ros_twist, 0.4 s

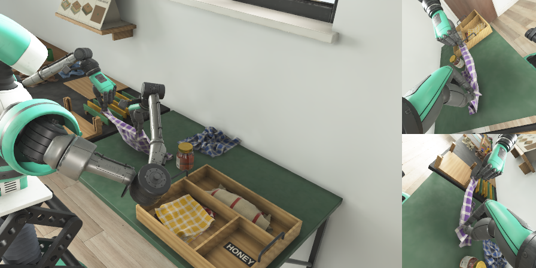R 439 -82 195, 5 -1 -100, 15 99 0, 0, tips 15 39 125, 16 53 126, 7 45 63, -10 43 56, -22 41 51. L 440 142 197, 4 1 -100, -15 99 0, 0, tips 16 -37 125, 17 -52 126, 6 -45 63, -10 -43 56, -22 -42 51. Base. Camera -244 -1034 888, 62 58 -52, 70 -71 5

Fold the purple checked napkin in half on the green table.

right_twist: {linear: {x: -0.048, y: 0.001, z: 0.109}, angular: {x: 0.00, y: -0.03, z: -0.10}}
right_gripper: {position: 0.000}
right_thumb: {thumb_x: 0.000, thumb_y: 0.000, thumb_z: 0.000}
right_index: {index_x: 0.000, index_y: 0.000, index_z: 0.000}
right_middle: {middle_x: 0.000, middle_y: 0.000, middle_z: 0.000}
right_ring: {ring_x: 0.000, ring_y: 0.000, ring_z: 0.000}
right_little: {little_x: 0.000, little_y: 0.000, little_z: 0.000}
left_twist: {linear: {x: -0.053, y: -0.004, z: 0.109}, angular: {x: -0.01, y: -0.04, z: 0.09}}
left_gripper: {position: 0.000}
left_thumb: {thumb_x: 0.000, thumb_y: 0.000, thumb_z: 0.000}
left_index: {index_x: 0.000, index_y: 0.000, index_z: 0.000}
left_middle: {middle_x: 0.000, middle_y: 0.000, middle_z: 0.000}
left_ring: {ring_x: 0.000, ring_y: 0.000, ring_z: 0.000}
left_little: {little_x: 0.000, little_y: 0.000, little_z: 0.000}
cmd_vel: {linear: {x: 0.000, y: 0.000}, angular: {z: 0.000}}
